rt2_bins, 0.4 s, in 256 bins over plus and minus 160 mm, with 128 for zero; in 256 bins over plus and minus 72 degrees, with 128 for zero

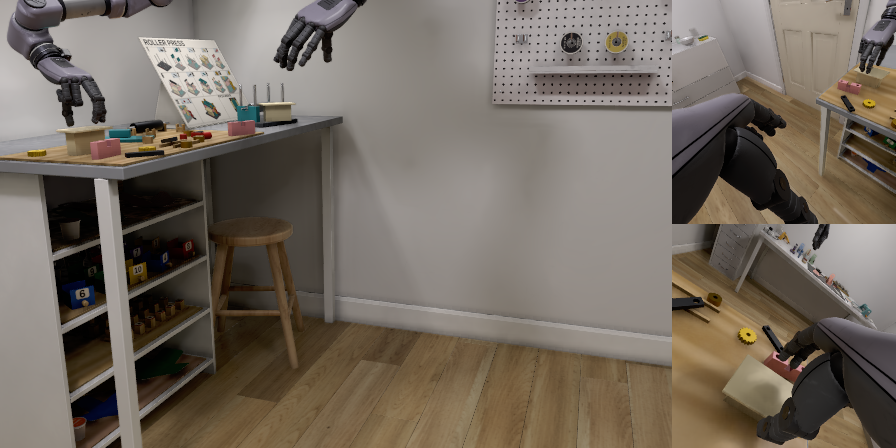R 357 -258 882, -2 12 -99, -13 98 12, 72, tips 15 3 124, 24 90 126, 5 90 125, -11 41 66, -27 38 59. L 159 199 1003, -11 -40 -91, -98 21 3, 96, tips 15 12 123, 26 -105 124, 5 -106 125, -16 -106 122, -40 -102 103. Base. Camera 1203 1018 998, -79 -57 -24, -58 81 -1

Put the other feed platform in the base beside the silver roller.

0 128 128 115 128 127 128 95 128 134 128 128 126 128 128 122 128 128 128 128 128 128 128 128 128 128 128 128 128 0 128 128 128 128 128 128 128 128 128 128 128 128 128 128 128 128 128 128
